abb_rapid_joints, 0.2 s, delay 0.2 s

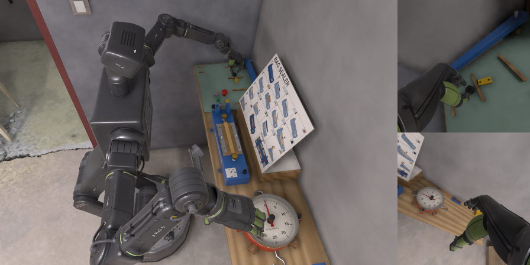R joints -10 99 63 93 97 -105 12, 343 -477 429, 0 0 -100, 100 0 0, 96, tips 15 -12 123, 21 106 124, 4 106 125, -13 107 122, -28 104 102. L joints 99 72 -122 72 97 -31 5, 532 544 33, 0 0 -100, -100 -10 0, 10, tips 15 -29 124, 15 -64 125, 7 -44 75, -10 -40 66, -21 -39 59. Torso joints 425. Base. Camera 233 -730 1095, 5 62 -79, 100 -5 3
T_ROB_R: MoveAbsJ [-9.9,99.1,63.0,93.2,97.3,-105.1,11.5], vmax, fine, tool0;
T_ROB_R: g_MoveTo 96.0;
T_ROB_R: Set_thumb [15.0,-12.0,123.1];
T_ROB_R: Set_index [21.1,105.6,124.2];
T_ROB_R: Set_middle [4.0,106.3,125.3];
T_ROB_R: Set_ring [-12.5,106.7,121.6];
T_ROB_R: Set_little [-28.1,104.4,102.2];
T_ROB_L: MoveAbsJ [98.6,72.2,-122.0,72.2,96.8,-31.4,5.2], vmax, fine, tool0;
T_ROB_L: g_MoveTo 9.6;
T_ROB_L: Set_thumb [15.0,-29.5,124.3];
T_ROB_L: Set_index [15.1,-64.3,125.2];
T_ROB_L: Set_middle [6.7,-43.9,74.5];
T_ROB_L: Set_ring [-9.7,-40.4,65.9];
T_ROB_L: Set_little [-21.1,-39.1,59.2];
Set_torso [425.4];
Set_base [0.0,0.0,0.0];

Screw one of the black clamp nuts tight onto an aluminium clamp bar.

T_ROB_L: MoveAbsJ [98.6,72.1,-122.1,72.4,96.5,-31.2,5.5], vmax, fine, tool0;
T_ROB_L: g_MoveTo 19.1;
T_ROB_L: Set_thumb [15.0,-22.5,124.3];
T_ROB_L: Set_index [15.1,-71.3,125.2];
T_ROB_L: Set_middle [6.6,-44.0,74.6];
T_ROB_L: Set_ring [-9.7,-40.0,65.2];
T_ROB_L: Set_little [-20.9,-39.1,59.2];
